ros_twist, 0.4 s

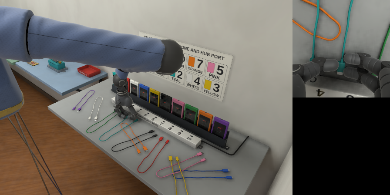R 663 -131 855, 12 -4 -99, -21 97 -6, 8, tips 0 -16 159, 15 14 160, -15 15 161. Base. Camera 39 -950 1661, 58 61 -54, 73 -69 1

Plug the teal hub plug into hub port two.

twist: {linear: {x: 0.000, y: 0.000, z: 0.000}, angular: {x: 0.00, y: 0.00, z: 0.00}}
gripper: {position: 0.008}
thumb: {thumb_x: 0.000, thumb_y: -0.013, thumb_z: 0.000}
index: {index_x: 0.000, index_y: -0.014, index_z: 0.000}
middle: {middle_x: 0.000, middle_y: 0.011, middle_z: -0.002}
cmd_vel: {linear: {x: 0.000, y: 0.000}, angular: {z: 0.000}}
